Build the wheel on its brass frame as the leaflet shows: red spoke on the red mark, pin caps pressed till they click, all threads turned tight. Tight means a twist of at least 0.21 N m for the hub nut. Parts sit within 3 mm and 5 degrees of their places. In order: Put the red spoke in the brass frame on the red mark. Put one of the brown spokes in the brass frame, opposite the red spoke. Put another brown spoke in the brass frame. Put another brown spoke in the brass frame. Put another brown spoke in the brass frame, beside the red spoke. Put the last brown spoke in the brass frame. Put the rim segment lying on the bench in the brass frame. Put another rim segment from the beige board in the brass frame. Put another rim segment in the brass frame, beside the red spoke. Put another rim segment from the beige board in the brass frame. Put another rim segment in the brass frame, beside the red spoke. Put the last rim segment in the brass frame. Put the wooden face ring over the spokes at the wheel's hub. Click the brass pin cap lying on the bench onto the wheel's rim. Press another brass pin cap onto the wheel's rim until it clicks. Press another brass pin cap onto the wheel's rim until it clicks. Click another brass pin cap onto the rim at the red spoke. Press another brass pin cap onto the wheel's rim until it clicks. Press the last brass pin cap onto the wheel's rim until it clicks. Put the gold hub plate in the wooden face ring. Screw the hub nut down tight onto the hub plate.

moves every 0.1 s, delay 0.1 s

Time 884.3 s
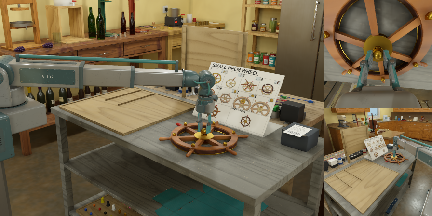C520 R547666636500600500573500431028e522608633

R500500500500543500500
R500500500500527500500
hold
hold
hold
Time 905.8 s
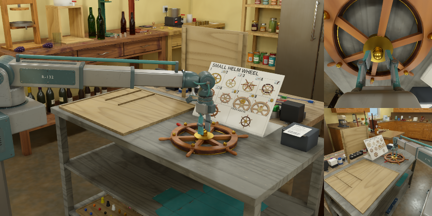C520 R547667636500600500553500585037e522609634

R500500500500433500500
R500500500500433500500
R500500500500433500500
R500500500500434500500
R500500500500434500500
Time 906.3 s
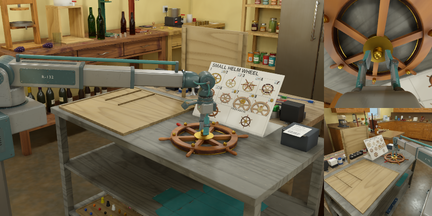C520 R547667636500600500458500591037e522609633

R500500500500433500500
R500500500500433500500
R500500500500433500500
R500500500500434500500
R500500500500433500500
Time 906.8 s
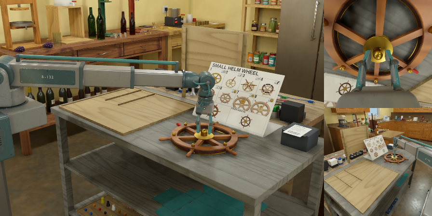C520 R547667636500600500401500515037e522609633

R500500500500433500500
R500500500500435500500
R500500500500445500500
R500500500500459500480
R500500500500485500500
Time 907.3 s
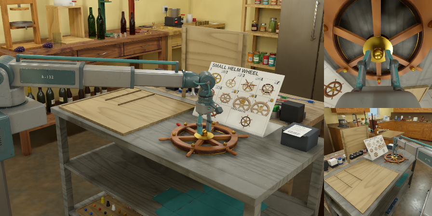C520 R547667636500600500425500434037e522609633

R500500500500511500500
R500500500500537500500
R500500500500553500500
R500500500500563500500
R500500500500566500500
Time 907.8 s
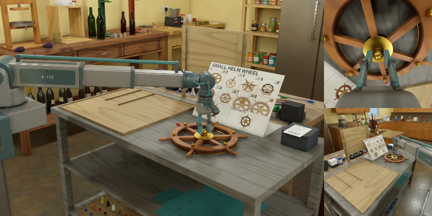C520 R547667636500600500406500467028e522609633

R500500500500567500500
R500500500500568500500
R500500500500568500500
R500500500500568500500
R500500500500568500500
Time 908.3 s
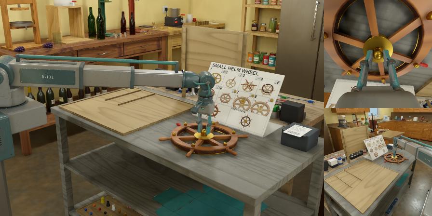C520 R547667636500600500421500562028e522609633

R500500500500566500500
R500500500500558500500
R500500500500548500500
R500500500500541500500
R500500500500538500500
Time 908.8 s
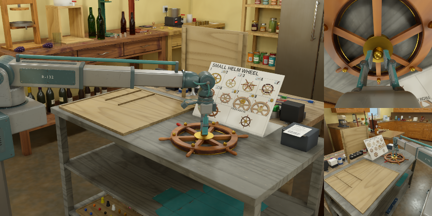C520 R547668636500600500496500600028e522609633

R500500500500537500500
R500500500500537500500
R500500500500537500500
R500500500500537500500
R500500500500537500500
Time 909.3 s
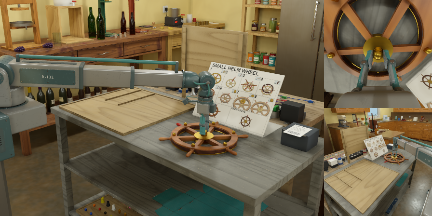C520 R547668636500600500550500587028e522609633

R500500500500537500500
R500500500500537500500
R500500500500536500500
R500500500500536500500
R500500500500537500500
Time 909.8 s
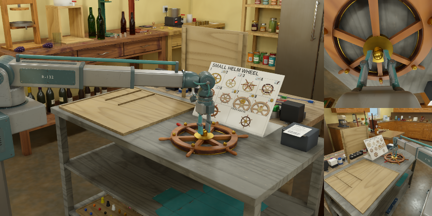C520 R547668636500600500590500544028e522609633

R500500500500538500500
R500500500500536500500
R500500500500496500500
hold
hold
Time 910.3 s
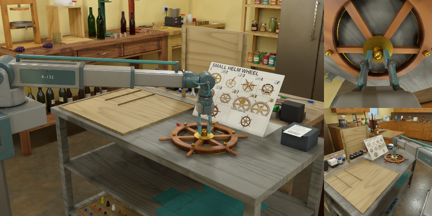C520 R547668636500600500598500519028e522609633

hold
hold
R500500500500507500500
R500500500500514500500
R500500500500515500500
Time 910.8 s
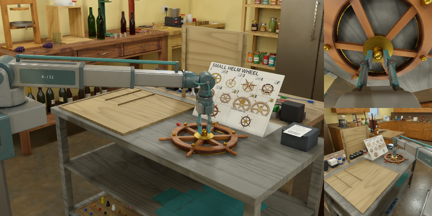C520 R547668636500600500598500520027e522609633

hold
hold
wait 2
R500500500500502500514
hold
hold
